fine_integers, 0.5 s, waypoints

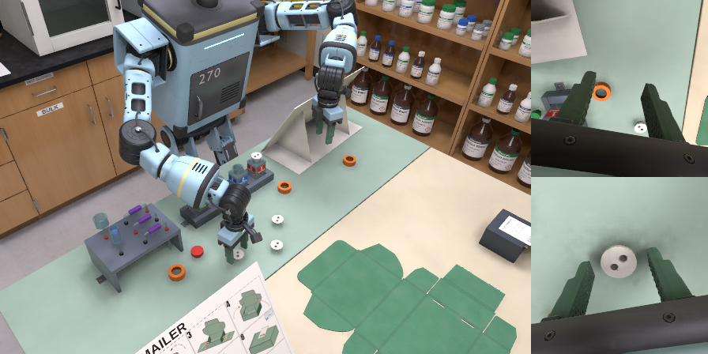R 556 -346 27, 0 0 -100, 21 -98 -1, 58. L 503 89 206, 0 0 -100, 94 -33 0, 50. Base. Camera 1202 -889 1044, -53 54 -65, 70 71 2
55626,-34571,2720,-31196,-3243,32,5801,50286,8917,20621,25602,18177,45,5003,0,0,0

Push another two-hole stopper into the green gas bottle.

55671,-34547,2511,-31195,-3250,6,1801,50288,8904,20618,25606,18098,-90,5003,38,20,-4
